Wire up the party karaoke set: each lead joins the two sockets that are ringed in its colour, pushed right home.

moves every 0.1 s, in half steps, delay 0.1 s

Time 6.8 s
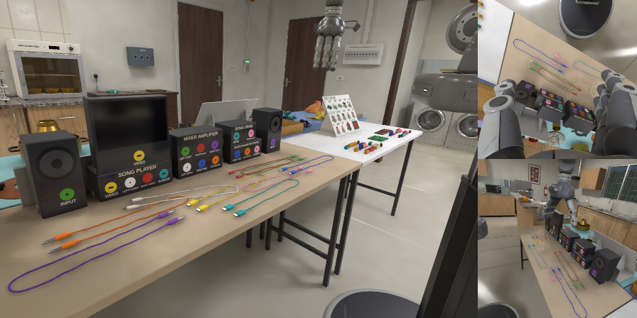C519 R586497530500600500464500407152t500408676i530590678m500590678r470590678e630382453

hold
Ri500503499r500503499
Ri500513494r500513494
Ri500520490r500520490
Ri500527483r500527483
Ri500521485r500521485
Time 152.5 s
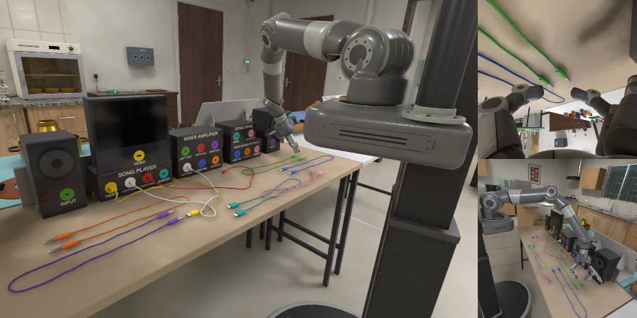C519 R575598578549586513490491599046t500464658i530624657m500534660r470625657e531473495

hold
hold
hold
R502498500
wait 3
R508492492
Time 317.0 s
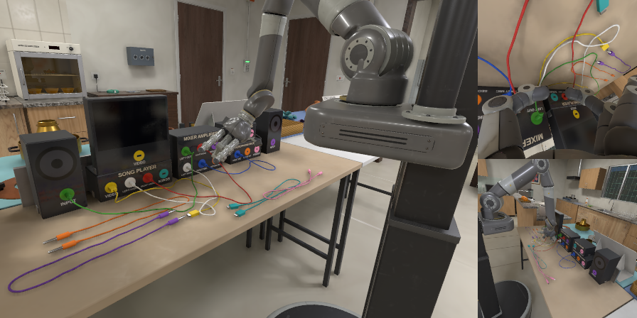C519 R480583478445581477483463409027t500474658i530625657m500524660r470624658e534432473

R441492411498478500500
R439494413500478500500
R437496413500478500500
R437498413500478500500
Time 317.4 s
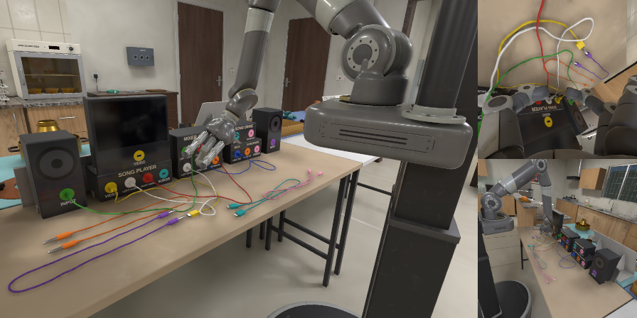C519 R467581458450580467499461408027t500474658i530625657m500524660r470624658e526431466

R435498414502478502500
R435498416504480502500
R433500418506480502500
R431502418508480502500
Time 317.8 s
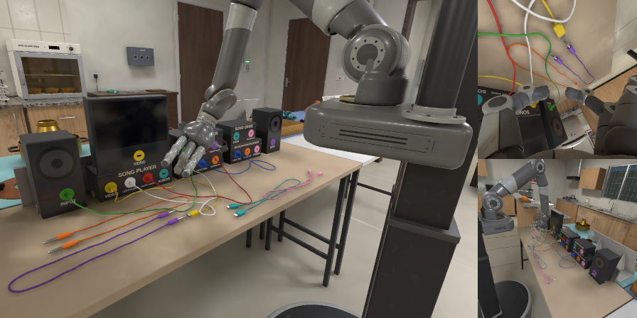C519 R453581438456580460514462408027t500474658i530625657m500524660r470624658e516432457

R429506418508480502500
R427508420510480503500
R427508422510480505500
R426512424512480505500
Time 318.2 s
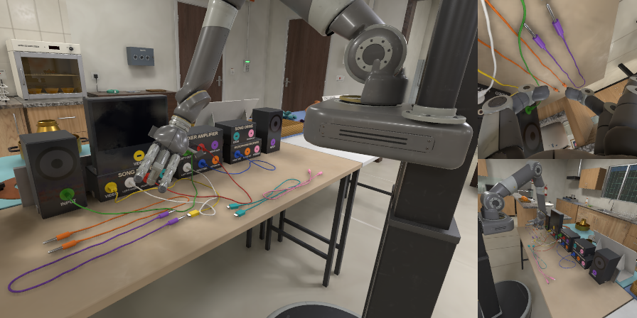C519 R437582420461582459529469410027t500474658i530625657m500524660r470624658e506436445

R424514426512480505500
R422518428512480505500
R422522432514480507500
R420530436515480509500
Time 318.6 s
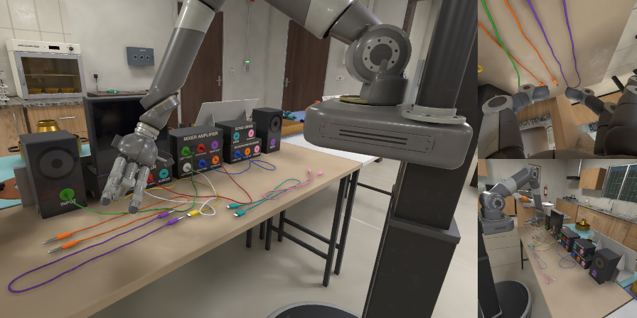C519 R420586403465585460545478413027t500474658i530625657m500524660r470624658e496442430

R421536444513482509500
R436538462508486508500
R453536479506492506500
R474528494504496504500
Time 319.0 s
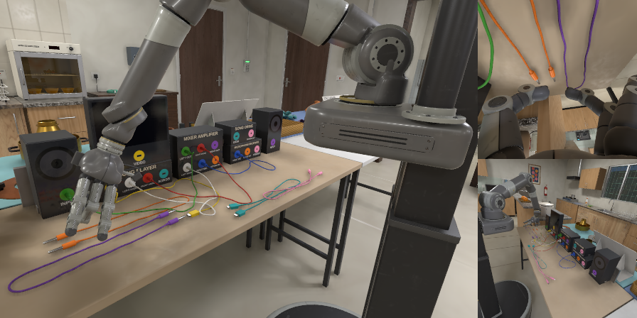C519 R404593391466586463558488419027t500474658i530625657m500524660r470624658e487455416

R490518501
hold
R500502502
R500500502
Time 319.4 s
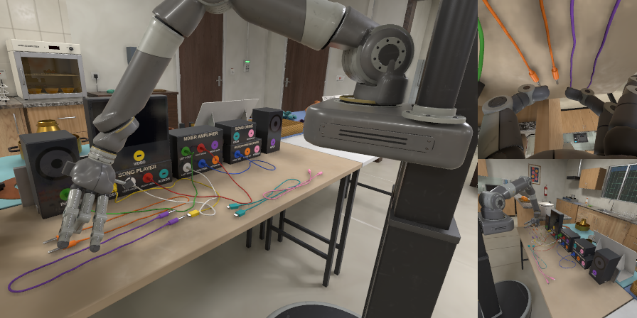C519 R400598390465587464560491420027t500474658i530625657m500524660r470624658e485460414

hold
hold
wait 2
R498510500500506502500t500499500m500501500
R498522500500512502500
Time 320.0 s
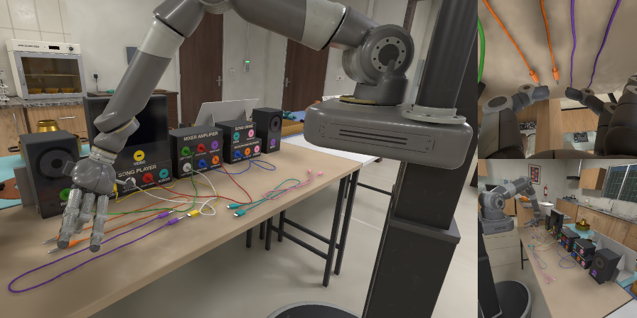C519 R400598390465586464559491420027t500474658i530625657m500524660r470624658e485460414

R498538500500514500500
R498546498500514502500
R500542498500508502500
R500530502
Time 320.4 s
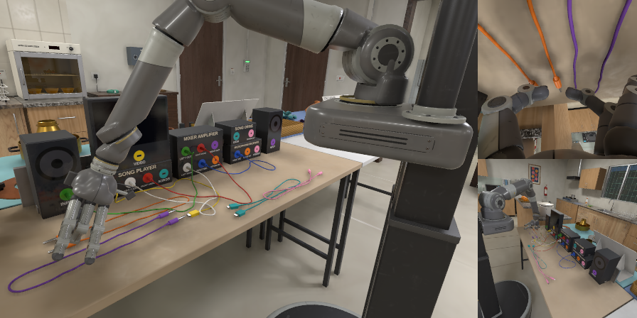C519 R399606390461586468551491415028t500473658i530625657m500525660r470624658e483465416

R500518500
R500512498
R500510498
hold
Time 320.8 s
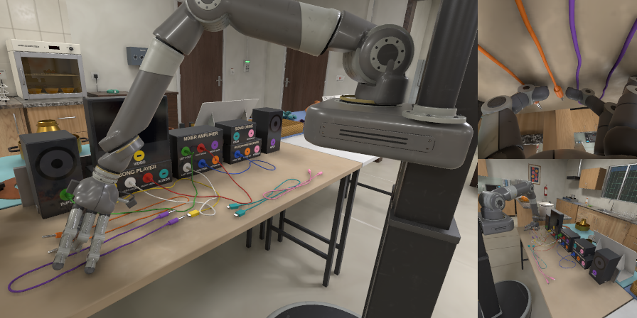C519 R399610390460586469550492414028t500474657i530625657m500525660r470624658e482469417

R502508498498500498500t500504501m500495500
hold
Rm500495500
Rt500503502m500495500
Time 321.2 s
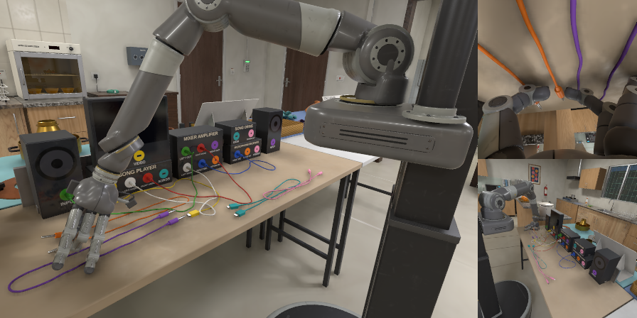C519 R399610390460586469550492414024t500475657i530625657m500522660r470624658e482469417

Rm500495500
Rt500502501m500495500
Rt500503501m500495500
Rt500503501m500495500
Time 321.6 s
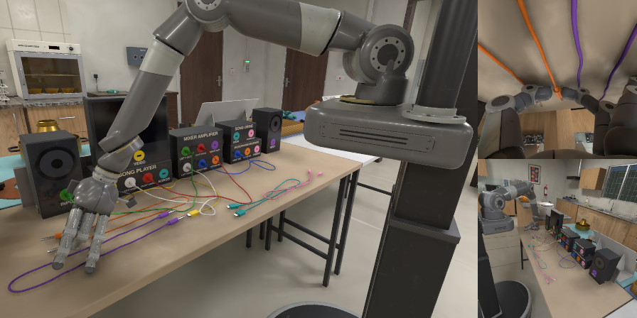C519 R399610390460586469550492414014t500479657i530625657m500516660r470624658e482469417

Rt500503501m500495500
Rt500502499i500499501m500493496
R502508496t500511494i500496503m500480487r500497502
Rt500518489i500493506m500470477r500494505
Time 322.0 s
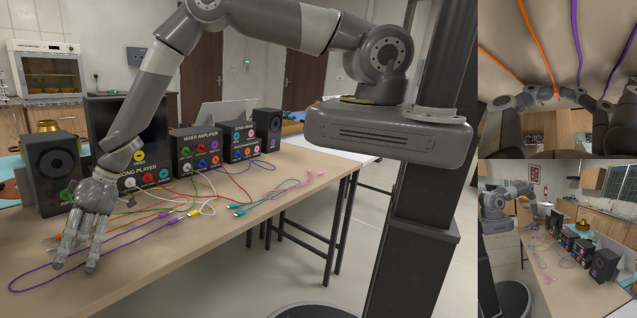C519 R399610390460586469550492414008t500481657i530625657m500513661r470624658e482469417

Rt500520488i500492506m500467474r500491507
Rt500521488i500493506r500493505
Ri500492506m500466473r500495503
Rr500499501
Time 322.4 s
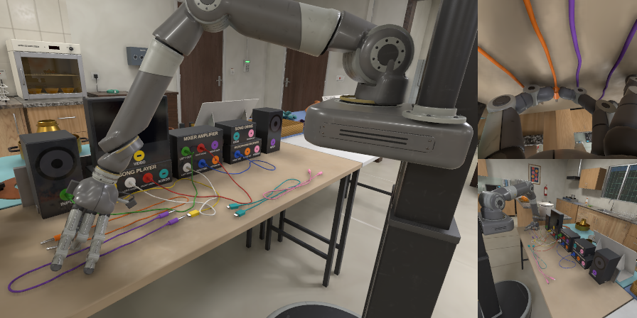C519 R399610390460586468550491414007t500482656i530622659m500512661r470610669e482469417

Ri500492506r500501499
hold
hold
R500498498
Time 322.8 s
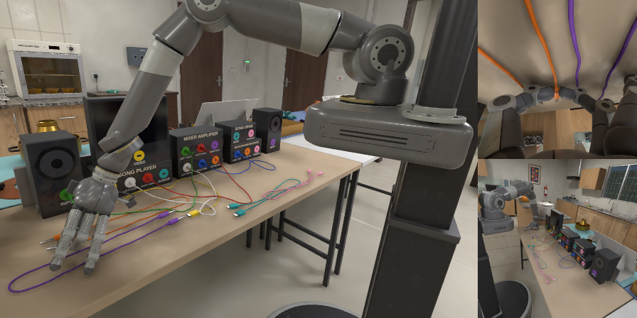C519 R399610390461586468550490414006t500482657i530620660m500512661r470604673e482469417

R500488500
R498476500i500492506
R500466500i500492505
R500454500t500518489i500492505m500469476r500504497
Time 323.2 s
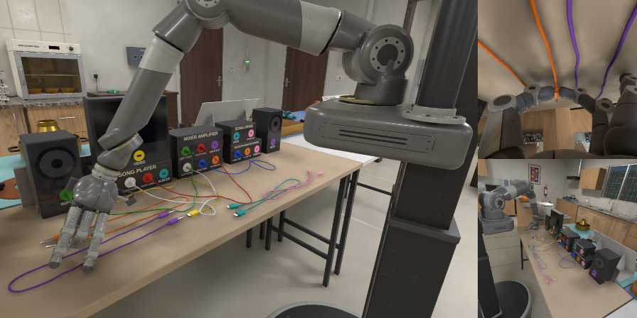C519 R399607390460586468550491414006t500483657i530614665m500512661r470603674e483467416

R500450500t500515492i500492505m500473481r500502499
R500460500t500511493i500492505m500478485r500501499
R502476500t500509495i500492505m500481488r500503498
R500490500i500491504r500504498
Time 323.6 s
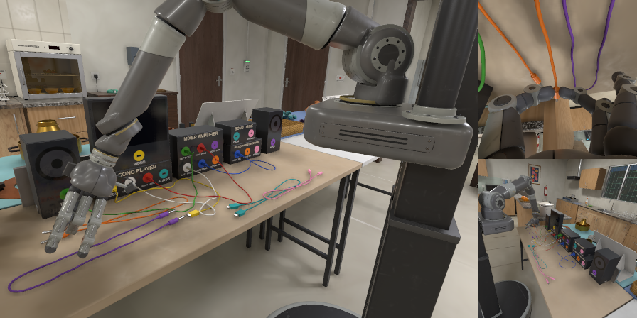C519 R399597390460586468550491414006t500483657i530605671m500512662r470602674e485459414

Ri500492504r500500499
Rr500501499
Rr500503498
R502498500
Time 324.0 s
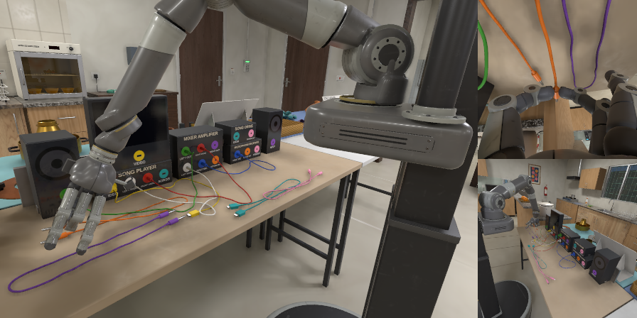C519 R399596390460586468550491414006t500483657i530595676m500512662r470601675e486458414

R504486502
R508470508500502500500
R523452525496508496500e523452523
R540438542490514495500e534438540
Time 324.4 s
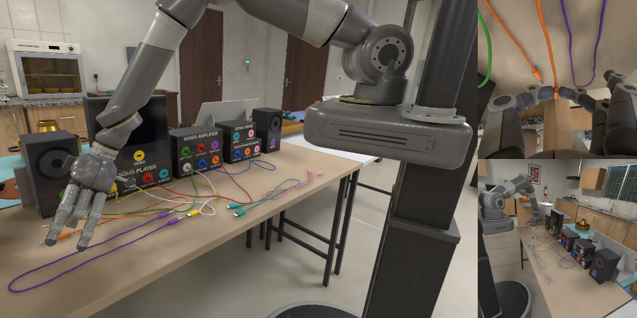C519 R400594390460586468550491414006t500483657i530594677m500512662r470605672e487455414

R553442557486520493500t500511494m500480487e541436550
R564452564486524493500t500513492m500477484e543440556
R568462568486524493500t500515491m500474481
R568468570486522495500t500517489m500471478
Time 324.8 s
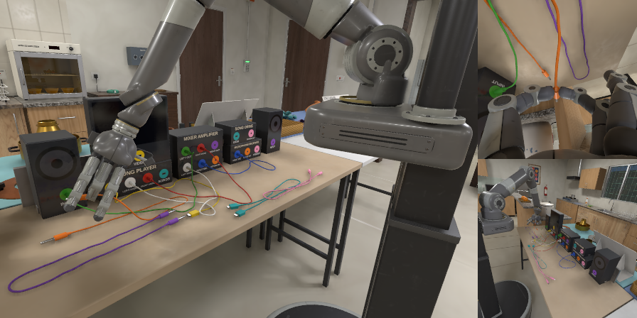C519 R409582400459585467538483409006t500483657i530594677m500512662r470605672e496441425

R570476574486522495500t500519488m500468475
R572482574486524495500t500521486m500466472
R570488574488524497500
R570492574490524499500
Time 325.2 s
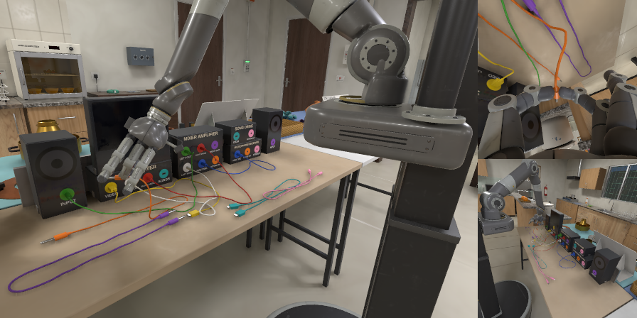C519 R427575418455583466518471406006t500483657i530594677m500512662r470605672e506432438

R570496574492524498500t500519487m500467474
R570500574494524498500t500516490i500496501m500471479r500501500
R570504574496524498500t500513492i500494502m500476483r500498501
R568506576498524498500t500510494m500481487r500499501
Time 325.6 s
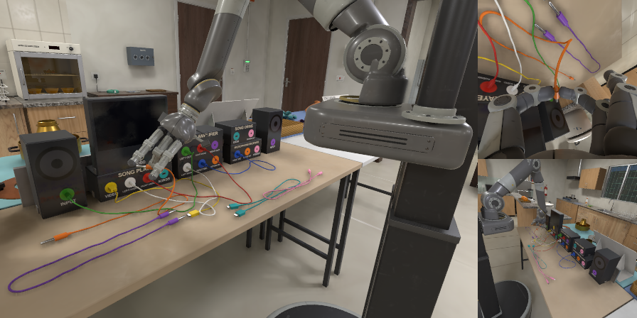C519 R442574435450581469500464407006t500483657i530593677m500512662r470605672e516427448

R567508576500524498500t500509494i500499500m500482488r500498501
R566512574502524498500i500503499r500501499
R566514574504524498500r500503498
R565516576506526498500i500504499
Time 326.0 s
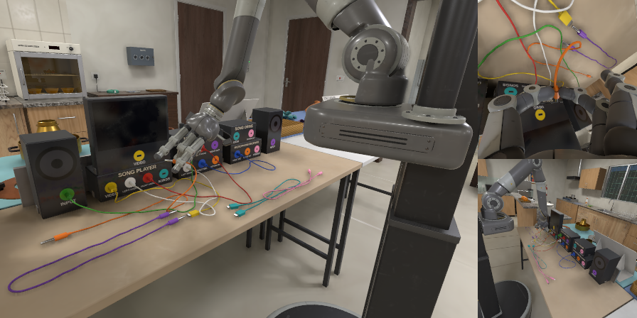C519 R457575452446581479482464408006t500483657i530590678m500512662r470601675e523425454

R563520577508526498500
R562522575508524496500t500511494i500502499m500480487r500505497
R560524575510524493500
R558526575512526493500t500509494m500482488
